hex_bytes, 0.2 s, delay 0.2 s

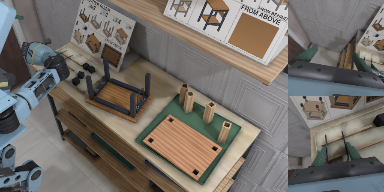R -473 1136 1330, 58 65 50, 66 0 -76, 63. L -716 941 1461, 44 64 63, 82 0 -57, 110. Base. Camera 1158, 1 74 67, 100 -1 0

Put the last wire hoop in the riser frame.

8B584575B7F57708977C2800800800800800800000800800800
